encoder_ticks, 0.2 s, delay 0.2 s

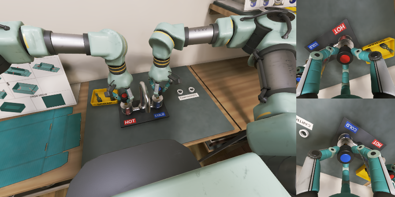R joints 105 37 -103 112 -110 98 133, 455 -160 1041, 0 1 -100, 0 100 1, 33, tips 0 -25 146, 21 12 146, -21 12 146. L joints 106 13 -104 100 131 -93 22, 455 -1 1041, 0 0 -100, 0 100 0, 34, tips 0 24 146, 23 -14 147, -22 -13 146. Torso joints 416. Base. Head -14 51. Camera 101 -20 1446, 61 -16 -78, -25 -97 0
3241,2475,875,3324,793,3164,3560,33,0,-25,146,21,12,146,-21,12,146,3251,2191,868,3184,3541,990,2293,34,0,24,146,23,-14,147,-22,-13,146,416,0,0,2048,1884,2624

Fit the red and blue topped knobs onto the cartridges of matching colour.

3226,2475,871,3327,781,3152,3570,18,0,-10,139,1,0,136,-2,1,136,3239,2193,864,3189,3522,997,2295,20,0,12,142,7,-4,140,-8,-7,140,416,0,0,2048,1886,2624
